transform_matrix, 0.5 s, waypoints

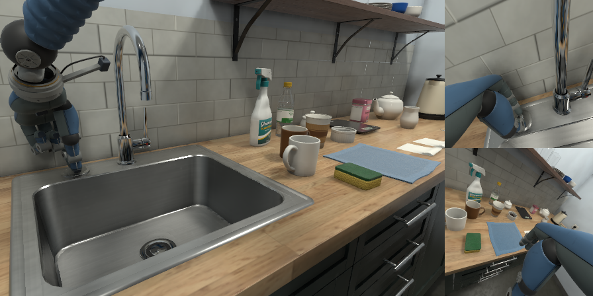R 600 18 354, 0 0 -100, 100 0 0, 154, tips 26 -17 196, 37 167 199, 7 168 200, -22 168 194. L 570 943 206, 13 -12 -98, -57 -82 3, 1, tips 27 -55 198, 30 -95 200, 11 -70 111, -18 -65 98. Camera -15 464 458, 94 14 -30, 16 -99 2
right matrix: 0.000 1.000 -0.002 0.600 1.000 0.000 -0.002 0.018 -0.002 -0.002 -1.000 0.354; gripper: 0.154; thumb: 0.026 -0.017 0.196; index: 0.037 0.167 0.199; middle: 0.007 0.168 0.200; ring: -0.022 0.168 0.194
left matrix: 0.812 -0.570 0.128 0.570 -0.557 -0.821 -0.123 0.943 0.175 0.029 -0.984 0.206; gripper: 0.001; thumb: 0.027 -0.055 0.198; index: 0.030 -0.095 0.200; middle: 0.011 -0.070 0.111; ring: -0.018 -0.065 0.098

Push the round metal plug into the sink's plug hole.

right matrix: 0.000 1.000 -0.002 0.600 1.000 0.000 -0.001 0.017 -0.001 -0.002 -1.000 0.354
left matrix: 0.807 -0.577 0.129 0.568 -0.564 -0.817 -0.121 0.941 0.176 0.025 -0.984 0.217; gripper: 0.000; thumb: 0.028 -0.071 0.193; index: 0.032 -0.080 0.195; middle: 0.011 -0.070 0.103; ring: -0.018 -0.067 0.091
